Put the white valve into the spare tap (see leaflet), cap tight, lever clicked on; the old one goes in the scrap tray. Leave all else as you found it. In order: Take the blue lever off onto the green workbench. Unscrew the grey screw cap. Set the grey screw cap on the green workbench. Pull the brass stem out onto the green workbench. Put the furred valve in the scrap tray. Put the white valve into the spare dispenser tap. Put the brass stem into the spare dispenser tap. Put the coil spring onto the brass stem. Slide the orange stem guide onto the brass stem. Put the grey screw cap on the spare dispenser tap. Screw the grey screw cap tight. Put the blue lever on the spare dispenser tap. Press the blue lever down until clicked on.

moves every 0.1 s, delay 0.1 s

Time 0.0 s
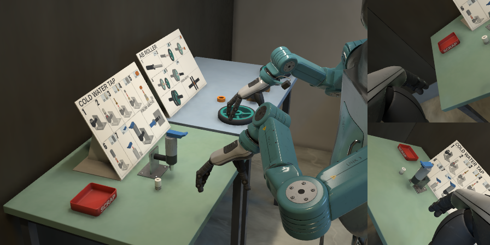C526 R551671614500600500400500507096t515488623i521606624m504606625e634653643 L522668508500600500600500493096t515512623i521394624m504394625e552631434

hold
R500497500 L500497500e502504501
R500491500e501491501 L500491500e506507504
R500483500e501482501 L501483500e509504506
R501477500e500476502 L501476500e510499507
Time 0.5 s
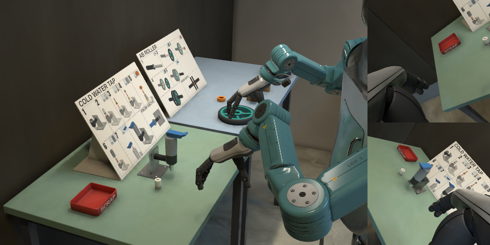C526 R551666614500600500400500507096t515488623i521606624m504606625e634649644 L522664508500600500600500493096t515512623i521394624m504394625e554633435

R501473500e499474503 L500473500e509497508
R500474500e499475502 L500475500e508494508
R499477500e500477501 L500478500e508491506
R500479500e501477501 L500479500e508491506
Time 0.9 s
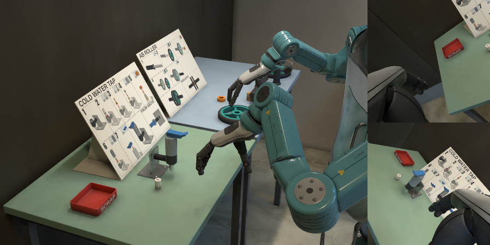C526 R551655614500600500400500507096t515488623i521606624m504606625e634638645 L522653508500600500600500493096t515512623i521394624m504394625e558630439

R500480500e501477501 L500480500e508492507
R500481500e502478501 L500482500e509494508
R500485500e503480499 L499486500e511496508
R500493500e503487499 L499493500e511503508
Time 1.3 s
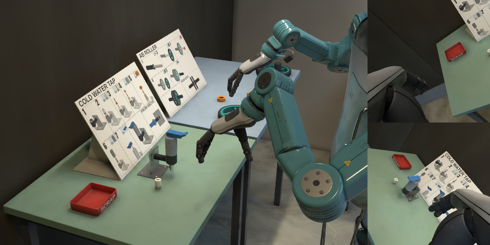C526 R551647614500600500400500507096t515488623i521606624m504606625e634628645 L522645508500600500600500493096t515512623i521394624m504394625e562628442

Le506506506
hold
hold
hold
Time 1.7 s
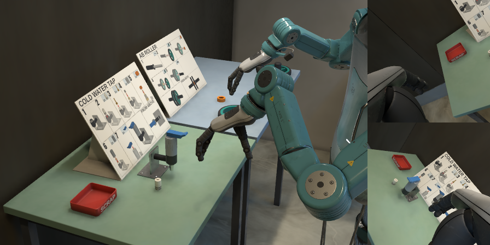C526 R551647614500600500400500507096t515488623i521606624m504606625e635627645 L522645508500600500600500493096t515512623i521394624m504394625e563629443

R496500494500495500500t500501501i500499501m500498500 L502501496500506500500t500499500i500501500m500502500
R490501487500490500500t500507501i500493501m500493500 L503503492500512500500t500493501i500507501m500507500
R484502478500486500500t500511501i500488501m500488500 L504504486500515500500t500489501i500512501m500512500
R480503471500483500500t500514501i500486501m500488500 L505506482500517500500t500485501i500514501m500512500
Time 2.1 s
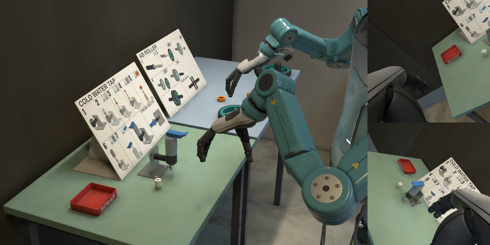C526 R549648611500600500400500497093t515492624i521601625m504602625e632627645 L523646506500600500598500482094t515508624i521399625m504398625e565629439

R475505463500482500500t500513500i500488500m500488500 L507508477500519500500t500487500i500512500m500512500
R472505457499482500500t500512500i500489500m500488500 L508509473501519500500t500488500i500511500m500512500
R472505452499483501500t500513500i500490500m500488500 L508510472501519500500t500494500i500510500m500512500
R473506450500483501500t500513500i500489500m500488500 L508511471500519500500t500494500i500505500m500505500
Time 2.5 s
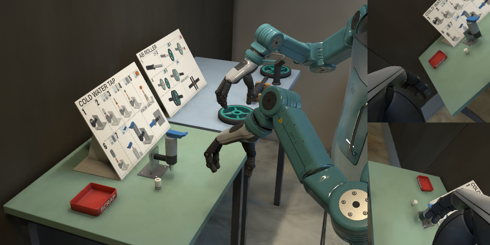C526 R537650594501600500404501471062t515508624i521585626m504586625e616629642 L525649496500600500590500456062t515492624i521415626m504414625e572628424

R476506449500482501500t500506500i500493500 L509510471500519500500t499500500i500500499
R480506449500482500500t500507499i500495499m500497499 L509510472500519499500t500491500i500504500m500502500
R484506447499483500500t500499500i500498500m500498500 L509510472500519499500t500499500i500502500
R486506446499483501500t500503500i500497500m500496500 L509511471500519500500t500495500i500504500
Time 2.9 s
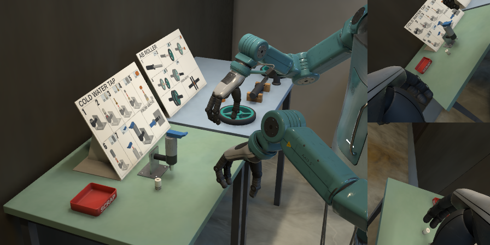C526 R526653570501600501417501445042t515519624i521575625m504577625e595635626 L530654482500600500571500429051t515485624i521421625m504419625e585620406

R491506445500483501500t500507500i500495500m500497500 L508511471500519500500t500501500i500499500
R495506445500483500500t501521495i500486497m500493498 L508510471500519500500i500499500
R500506445499483500500t500501500i500498500m500499500 L508510471500519500500
R504506445499482501500i500504501e484504464 L508510471500519500500
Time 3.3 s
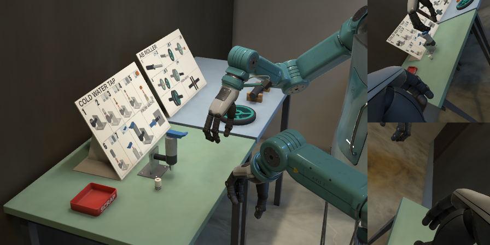C526 R523656546500600501433501425022t516531622i521566624m504571624e583636612 L533659470500600500548500412051t515486624i521420625m504420625e594612398

R508506445499482501500 L509510472500520500500
R512507446500483500500t500495501 L509510473500520499500
R515507447500483500500 L507509476500519499500
R518506448499483500500 L506508480500519500500
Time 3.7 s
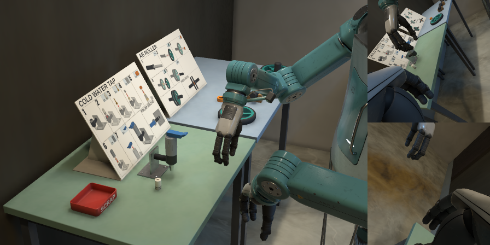C526 R528659523500600501455501411036t515521624i521573626m504573625e577637597 L536663458500600500522500402051t515486624i521420625m504420625e597609395

R521505449499483500500 L505506485500517500500
R522505451500483500500 L504504490500514500500
R521505457500482500500 L502502494499508500500
R518504465499483500500 L500500498499503500500
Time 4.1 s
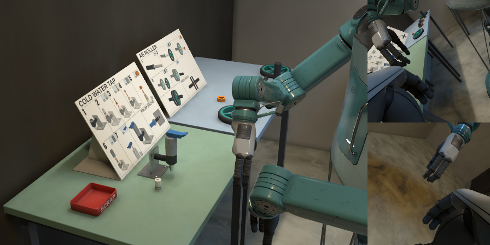C526 R536661502500600501480501402036t515521624i521573626m504573625e574636583 L538665453500600500502500400051t515486624i521420625m504420625e596609395

R514502474499485500500e493492484
R510502482499488500500e491489491
R504501491500493500500e494492497
hold
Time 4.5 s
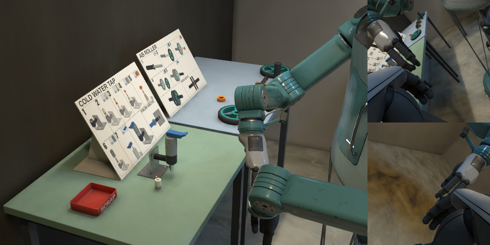C526 R540662493500600500497500400036t515521624i521573626m504573625e572633578 L538665453500600500501500400051t515486624i521420625m504420625e596610396

hold
hold
B502498498
R500500500 B508494492
B517487485
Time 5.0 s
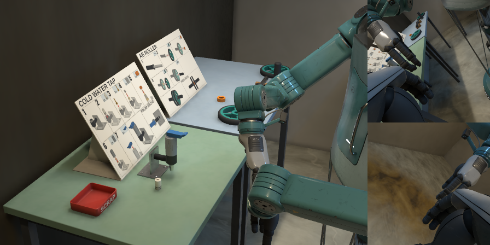C526 R540662494500600501497501400036t515521624i521573626m504573625e570632579 L537665454500600500501500400051t515486624i521420625m504420625e594610397

B526480477
B534474469
B540469463
B545465459
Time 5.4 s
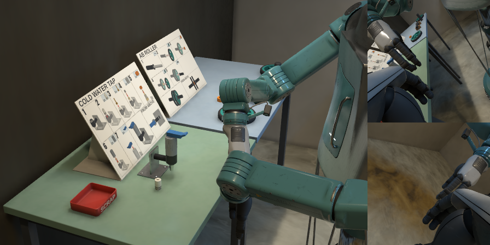C526 R529662509500600501490501400036t515521624i521573626m504573625e565632591 L523665469500600500494500400051t515486624i521420625m504420625e578610408

R500500501 B548462455
B550460453
L500500501 B550459453
B549460454
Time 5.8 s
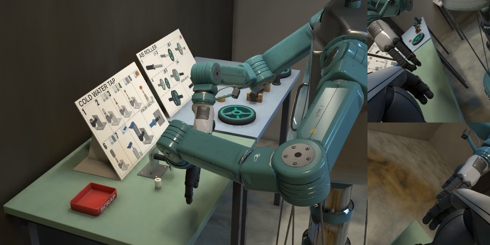C526 R508662542500600500477500403036t515521624i521573626m504573625e556632618 L498665503500600500481500402051t515486624i521420625m504420625e543610435

B547462456
B543466460
B537471465
B530477472
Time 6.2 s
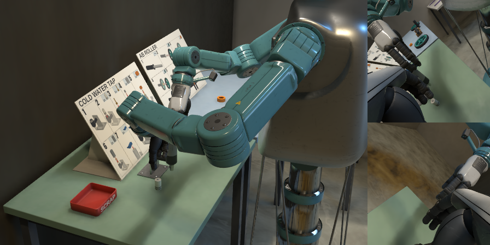C526 R492662581500600500463500407036t515521624i521573626m504573625e550632652 L475665545500600500467500406051t515486624i521420625m504420625e508610473

B522483479
B514489487
hold
hold
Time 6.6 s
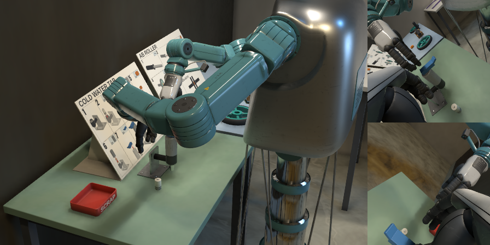C526 R487662597500600500458500409036t515521624i521573626m504573625e549632662 L469665561500600499461500408051t515486624i521420625m504420625e500610485

hold
hold
hold
hold
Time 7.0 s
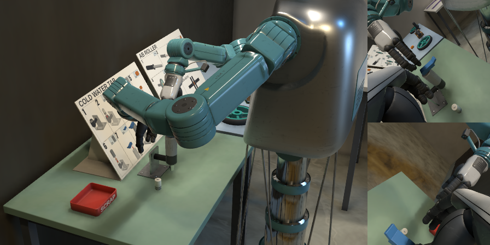C526 R488662595500600501458500409036t515521624i521573626m504573625e550632661 L469665560500600500462500408051t515486624i521420625m504420625e500610484

hold
hold
R501505501 L500500500500514500500
R501511503 L500500501500528500500
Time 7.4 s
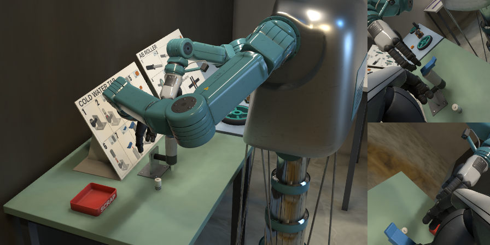C526 R488662596500600501458500409036t515521624i521573626m504573625e549632661 L469665560500600500461500408051t515486624i521420625m504420625e500610484

R501517503 L500500501500540500500
R501520502500499500500 L500501500499547500500
R501519501 L500500500499550500500
R500516501t500504500i500496500m500498500 L500500500499551500500e477499537
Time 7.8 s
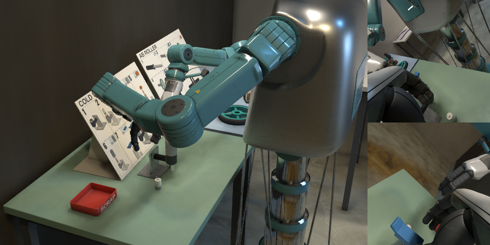C526 R488668597500600500458500409036t515521624i521573626m504573625e552634661 L469665560500600500419500441051t515486624i521420625m504420625e493616496

R500513501t500506500i500494500m500495500 L500500501500551500500e476485532
R500510500i500494500 L499499500500549500500e477476527
R500507500t500505500i500493500m500495500 L499499499499541500500e482477521
R500505500t500504500i500493500m500495500 L500500500499530501500e488483515
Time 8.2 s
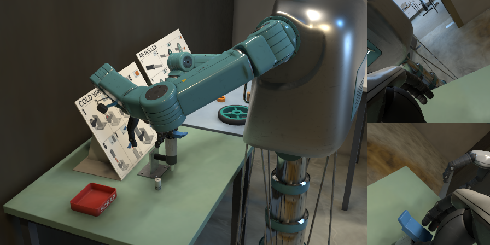C526 R488674597500600500459500409026t515526624i521567626m504568625e553636661 L469665561500600501402500519051t515486624i521420625m504420625e482609512

Rt500504500i500493500m500495500 L501500500500516500500
Rt500504500m500495500 L500500500500505500500
Rt500499500i500499499m500495500
Rm500495500
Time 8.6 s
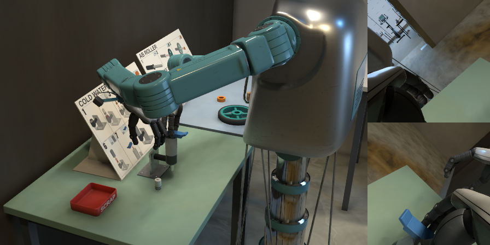C526 R488675597500600500459500409018t515529625i521562626m504563625e553637660 L469665561500600500408500539051t515486624i521420625m504420625e481607514

Rt500508498i500493498m500499499 L500500500500500500500
Rt502522494i499485496m500496498
Rt503532488i499478492m500492496
Rt504534485i498476490m500490495
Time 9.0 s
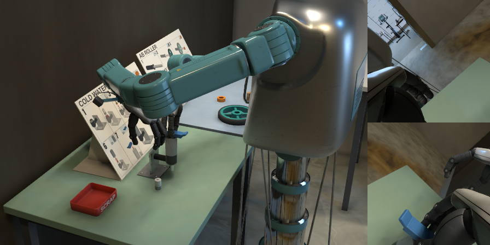C526 R488675597500600500459500409015t515530624i521561626m504562625e553637660 L469665560500600500408500539051t515486624i521420625m504420625e481607514

Ri498475489m501489495
Ri495477490m501488495
Rt507533486
Rt507532486
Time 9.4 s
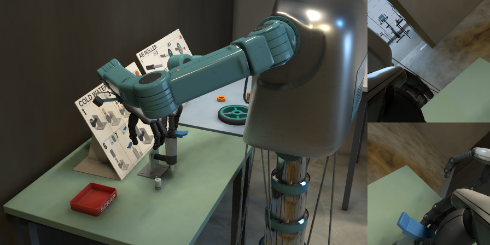C526 R488675597500600500459500409013t514532624i516559625m504562625e553637661 L469665560500600500408500538051t515486624i521420625m504420625e481607514

R500500500
hold
hold
R500499500t501533486i504477490
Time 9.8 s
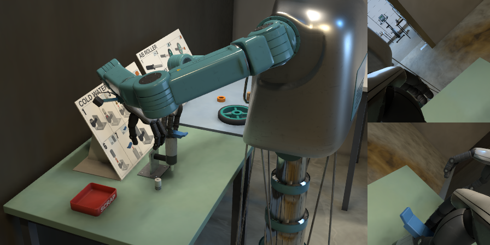C526 R488675597500600500459500409013t517532624i516559625m504560625e553637661 L469665560500600500408500538051t515486624i521420625m504420625e481607514

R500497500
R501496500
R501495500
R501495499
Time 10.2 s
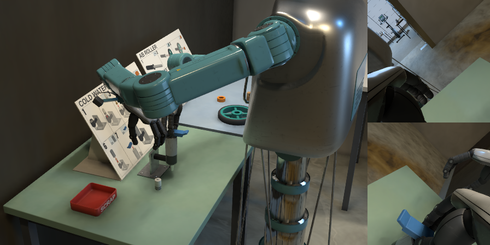C526 R488674597500600500459500409013t515532624i520559626m505561625e553636661 L469665561500600500408500538051t515486624i521420625m504420625e481607514

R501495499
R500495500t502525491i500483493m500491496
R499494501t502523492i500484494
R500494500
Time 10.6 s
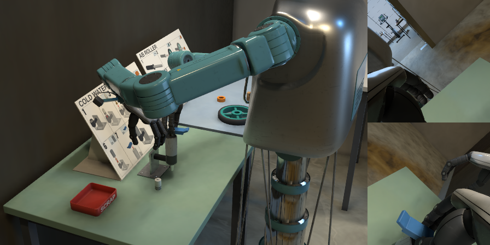C526 R488672597500600500459500409013t515532624i521559626m505561625e553636661 L469665560500600500408500538051t515486624i521420625m504420625e481607514

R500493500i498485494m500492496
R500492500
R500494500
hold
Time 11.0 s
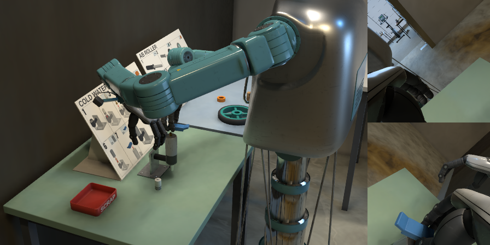C526 R488669597500600500458500409013t514531624i521559626m504561625e552635661 L469665560500600500408500538051t515486624i521420625m504420625e481607514

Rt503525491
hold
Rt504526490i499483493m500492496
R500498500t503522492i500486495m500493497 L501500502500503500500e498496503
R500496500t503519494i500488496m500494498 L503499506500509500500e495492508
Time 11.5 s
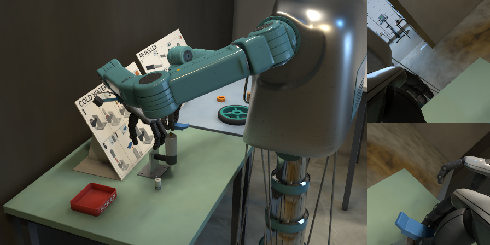C526 R488669597500600500459500409013t514531624i520559626m504561625e552635661 L469665560500600500408500538051t515486624i521420625m504420625e481607514

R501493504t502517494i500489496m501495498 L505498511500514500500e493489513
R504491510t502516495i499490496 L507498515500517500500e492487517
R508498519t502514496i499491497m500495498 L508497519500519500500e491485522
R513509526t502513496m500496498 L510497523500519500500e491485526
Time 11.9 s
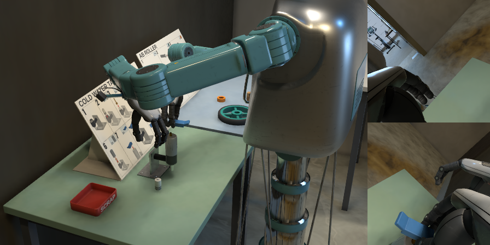C526 R489665600500600500459500409014t514531624i521559626m504561625e553634665 L472664566500600500418500558051t515486624i521420625m504420625e477601521

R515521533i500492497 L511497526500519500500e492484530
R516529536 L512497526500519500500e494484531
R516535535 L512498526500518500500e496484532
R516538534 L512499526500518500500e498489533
